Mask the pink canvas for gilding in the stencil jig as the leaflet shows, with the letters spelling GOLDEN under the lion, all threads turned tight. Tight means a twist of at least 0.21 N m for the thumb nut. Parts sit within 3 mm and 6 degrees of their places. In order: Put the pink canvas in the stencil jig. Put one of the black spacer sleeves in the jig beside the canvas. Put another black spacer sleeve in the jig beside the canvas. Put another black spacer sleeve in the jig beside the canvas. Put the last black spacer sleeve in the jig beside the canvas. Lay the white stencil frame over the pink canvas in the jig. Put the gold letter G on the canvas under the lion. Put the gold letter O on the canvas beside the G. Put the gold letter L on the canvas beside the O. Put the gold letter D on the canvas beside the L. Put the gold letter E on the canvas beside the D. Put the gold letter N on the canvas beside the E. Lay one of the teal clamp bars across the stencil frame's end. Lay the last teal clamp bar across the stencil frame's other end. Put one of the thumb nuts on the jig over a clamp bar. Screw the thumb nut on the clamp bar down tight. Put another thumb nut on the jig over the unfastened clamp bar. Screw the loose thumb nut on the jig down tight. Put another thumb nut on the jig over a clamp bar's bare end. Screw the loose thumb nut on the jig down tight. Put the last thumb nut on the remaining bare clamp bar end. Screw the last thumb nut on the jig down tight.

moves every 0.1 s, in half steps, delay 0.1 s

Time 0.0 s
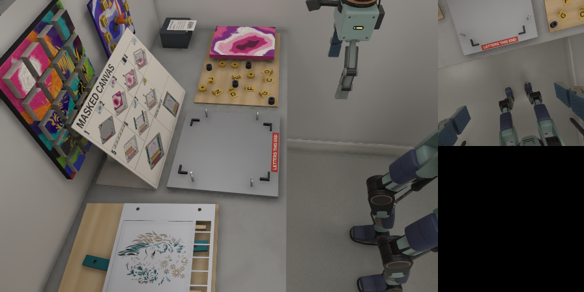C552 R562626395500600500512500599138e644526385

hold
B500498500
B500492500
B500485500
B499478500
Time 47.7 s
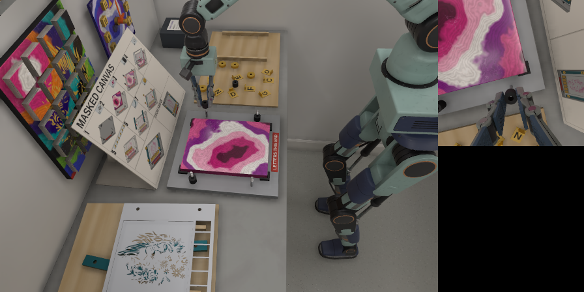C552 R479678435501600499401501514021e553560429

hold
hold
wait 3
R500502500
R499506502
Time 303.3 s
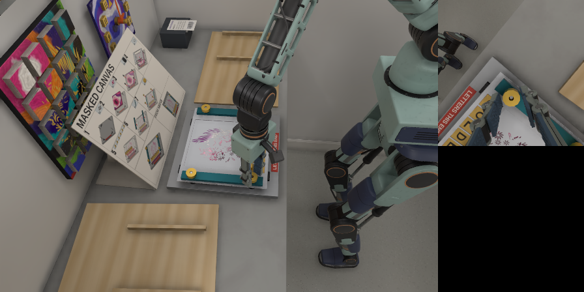C552 R512682365501600499450500414036e555555417

R500500500500390500500
R500502500500390500500
R500502500500392500500
R502500501500392500500
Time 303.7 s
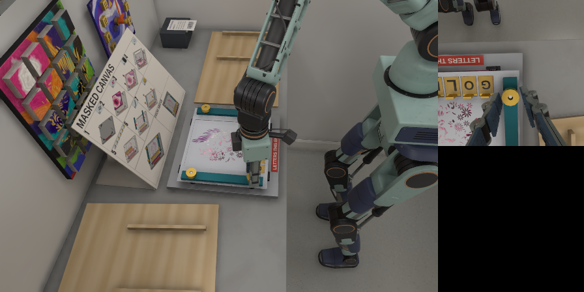C552 R512682365501600500529500404036e552560424

R500500500498398499484
R500502500498436499500
R500502500500478500500
R501502498
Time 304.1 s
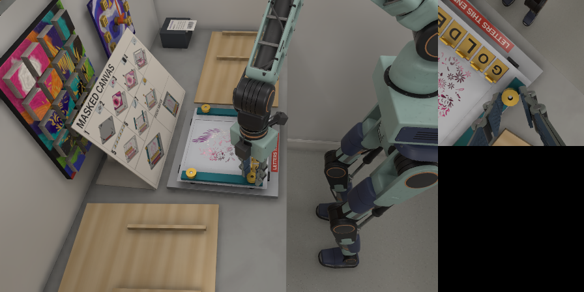C552 R512682366501600500578499437028e550563428

hold
hold
hold
hold
R501502498500546500500
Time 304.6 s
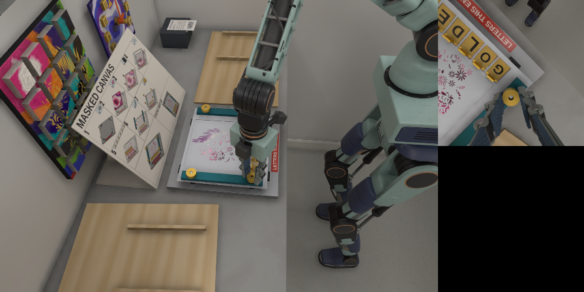C552 R512682366501600500578499437027e550563428

R501502498500590500500
R501502498500608500500e513478475
R501500498500610500500
R501500498500608500500
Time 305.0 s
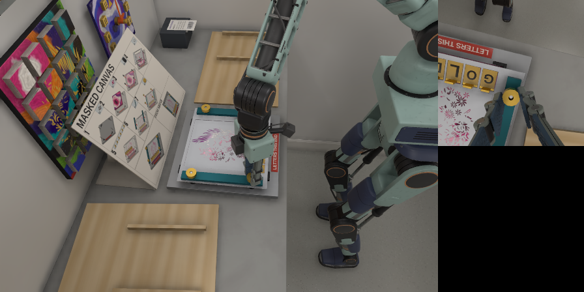C552 R512682366501600499515499401027e553559422

R501500498500608500500
R501500498501608498500
R501500498501610498500
R501500498500608500500
